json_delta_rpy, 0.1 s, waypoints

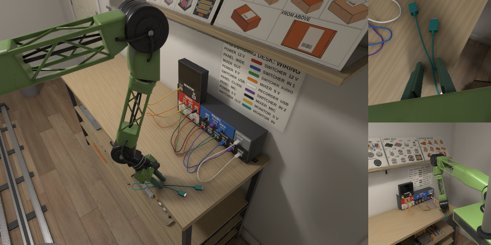R 738 -39 826, 50 -34 -80, -57 -82 0, 29. Base. Camera 579 -613 1676, 31 70 -65, 92 -40 1

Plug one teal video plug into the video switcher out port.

{"arm": {"position": {"x": 8.4, "y": -5.9, "z": 21.0}, "rotation": {"roll": 0.1, "pitch": 0.0, "yaw": 0.1}}, "base": {"forward": 0.0, "left": 0.1, "turn_left": 0.0}}
